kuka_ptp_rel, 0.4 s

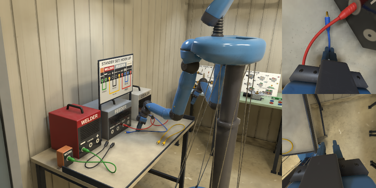R joints 39 -2 118 17 -103 -48, 407 -399 982, 33 9 -94, 26 -97 0, 26. L joints -9 8 84 -18 -84 67, 521 219 856, 18 29 -94, 84 -54 0, 5. Torso joints 785. Base. Camera -758 1526 1713, 66 -69 -29, -72 -70 3

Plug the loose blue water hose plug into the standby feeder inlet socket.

L: PTP_REL {A1 -0.43, A2 -0.40, A3 1.25, A4 0.15, A5 -0.53, A6 -1.04}
L: GRIP(0.2)
